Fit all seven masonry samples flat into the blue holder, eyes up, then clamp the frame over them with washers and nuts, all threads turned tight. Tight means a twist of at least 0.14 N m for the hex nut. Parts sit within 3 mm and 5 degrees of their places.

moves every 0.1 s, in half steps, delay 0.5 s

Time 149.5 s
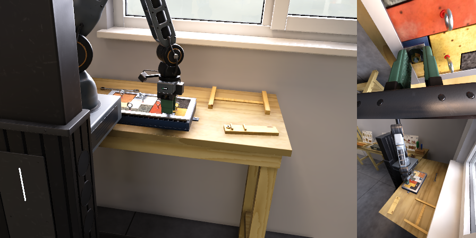C525 R492615511500600500524500597018e459489494

R500500500500554500500
R501502502500584500500
R501502502500604500500
R501502502500612500500
R501502502500614500500
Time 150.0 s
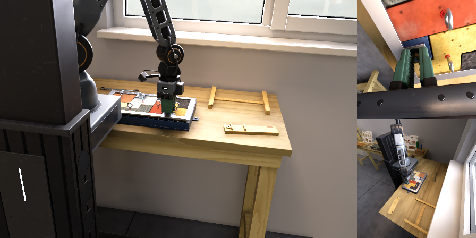C525 R492615511500600500525500597012e459489494

R501502502500614500500
R501502502500614500500
R501502502500614500500
R501502504500614500500
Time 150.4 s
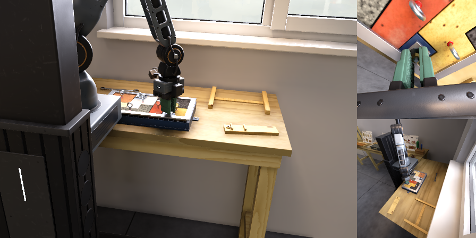C525 R492615510500600500575500567012e459489494

R503502503500614500500
R503502503500614500500
R502502501502614499500
R502502501502614499500
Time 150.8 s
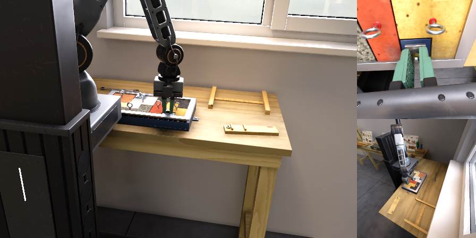C525 R492615510499600500599500486012e459489494

R502502501500614500500
R502502501500614500500
R504502501500614500500
R504502501500614500500
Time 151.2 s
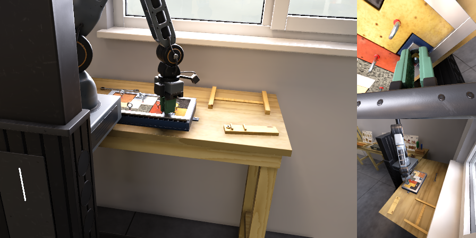C525 R492615510499600500554500416012e459489494

R504502499500614500500
R502502499500614500500
R502502499500614500500
R502502499498614501500
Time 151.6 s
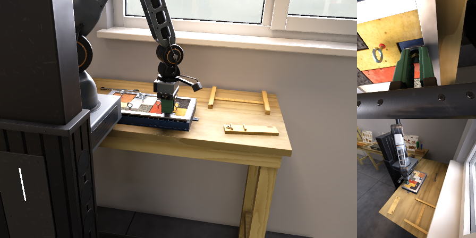C525 R492615511499600500471500404012e459489494

R502502499498614501500
R502502499500610500500
R502502499500592500500
R499502498500570500510
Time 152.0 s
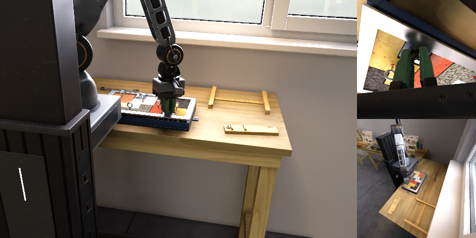C525 R492615511499600501409500459012e459489494

R499500498500538500509
R500500500500512500500
hold
hold
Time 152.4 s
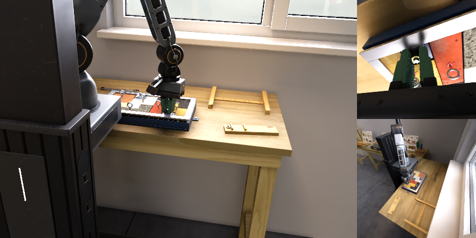C525 R492615511500600500409499542012e459489494

hold
R500500500500496500500
R500500500500474500500
R500500500500446500500
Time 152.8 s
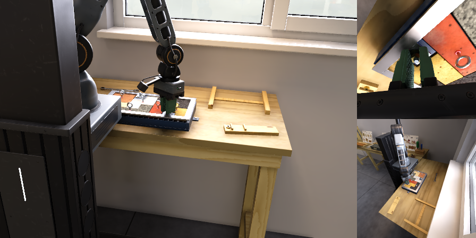C525 R492615511500600501428500570017e459489494

R500500500500418500500
R500500500500396500500
R500500500500388500500
R500500500500386500500
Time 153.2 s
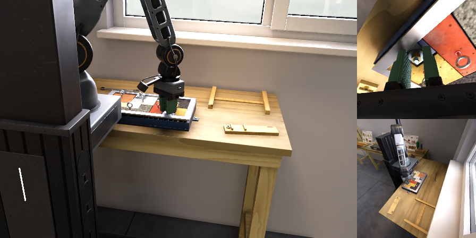C525 R492615511500600501427500569021e459489494

R500500500500386500500
R500500500500386500500
R500500500500386500500
R500500500502386499500
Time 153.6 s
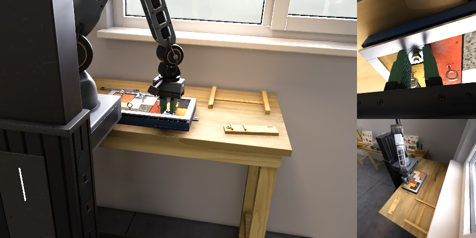C525 R492615511500600500402499518021e459489494

R500500500502386499500
R502500499500386500500
R500500500499386498500
R500500500499386498500
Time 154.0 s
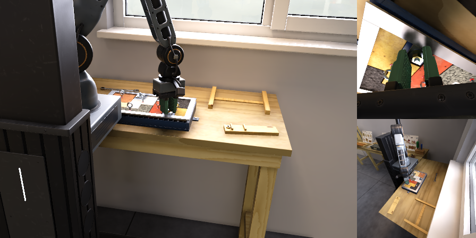C525 R492615511499600500423499437021e459489494

R500500500500386500500
R500500500500386500500
R500500500500386500500
R500500500500384500500
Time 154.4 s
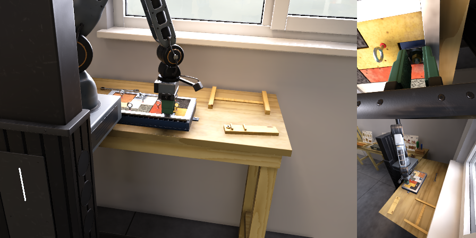C525 R492615511499600500498500400021e459489494

R500500500500386500500
R500500500499386498500
R500500500499386498500
R500500500500386500500
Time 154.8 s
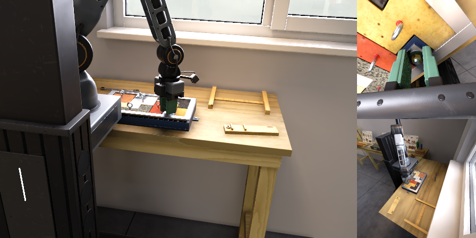C525 R492615511499600500575501433021e459489494

R500500500500386500500
R500500500500390500500
R500500500500408500500
R500500500500432500500
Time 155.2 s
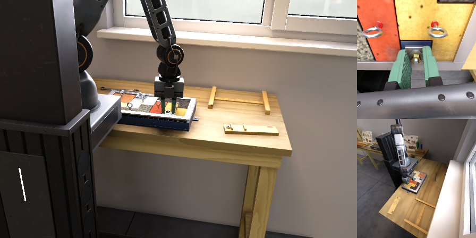C525 R492615511500600500599500514021e459489494

R500500500500462500500
hold
hold
hold
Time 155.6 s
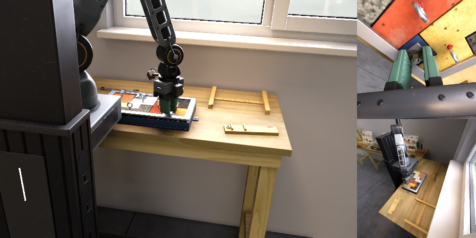C525 R492615511500600500562500578021e459489494

R500500500500500500479
hold
hold
hold
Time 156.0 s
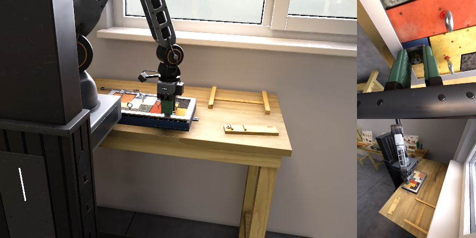C525 R492615511500600500524500597021e459489494

hold
hold
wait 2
R500500500502514499500
R500500500502540499500
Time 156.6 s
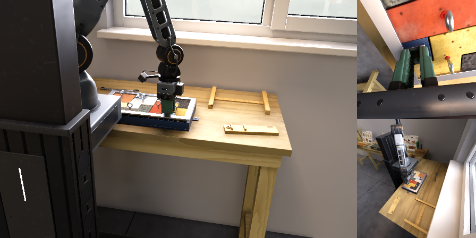C525 R492615511500600500524500597012e459489494

R500500500500568500500
R501500502500594500500
R501500502500610500500
R501500502500614500500
R501500502501614502500
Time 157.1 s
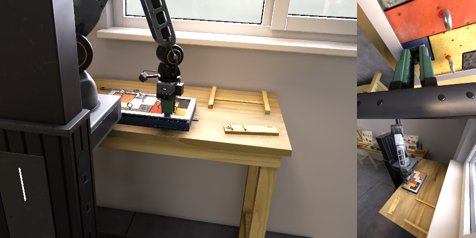C525 R492615511500600500532500595012e459489494

R501500502501614502500
R501500502500614500500
R502500501500614500500
R502500501500614500500
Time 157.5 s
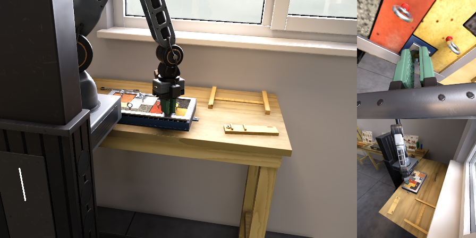C525 R492615511500600500587500549012e459489494

R502500501500614500500
R502500501500614500500
R502500501500614500500
R502500501500614500500
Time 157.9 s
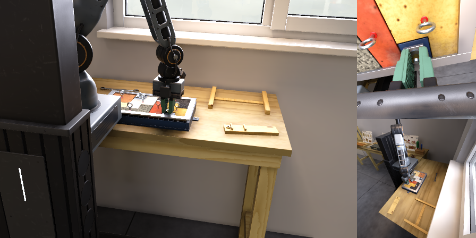C525 R492616511500600500594500466012e459489494

R502500501500614500500
R502500501500614500500
R502500501500614500500
R502500501500614500500
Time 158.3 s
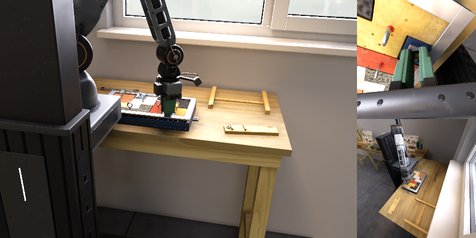C525 R492616511499600500535500406012e459490494

R502500499500614500500
R502500499500614500500
R502500499500614500500
R502500499500614500500
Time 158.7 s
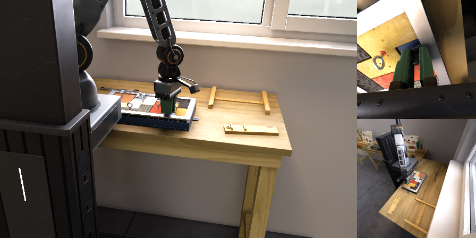C525 R492616511499600500452499412012e459490494

R502500499500614500500
R502500499500602500500
R502500499500582500500
R500500500500554500510
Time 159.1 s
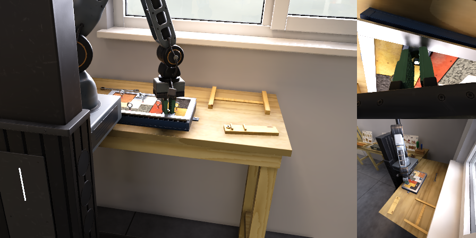C525 R492616511499600500402499480012e459490494

R500500500500524500509
hold
hold
R500500500500484500500
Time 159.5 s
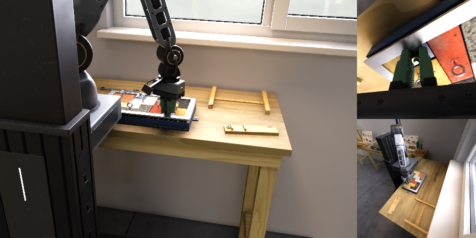C525 R492616511499600501417499556012e459490494

R500500500500460500500
R500500500499432498500
R500500500499406498500
R500500500500390500500
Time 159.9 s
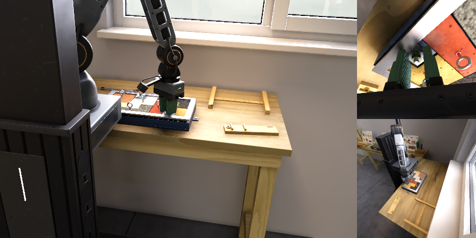C525 R492616511500600501428499570021e459490494

R500500500500386500500
R500500500500386500500
R500498500500386500500
R500500500500386500500
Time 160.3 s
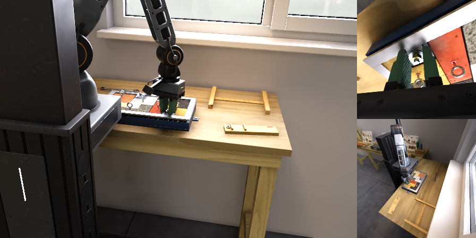C525 R492616511500600501407500538021e459490494

R500500500499386498500
R500500500499386498500
R500500500500386500500
R500500500500386500500
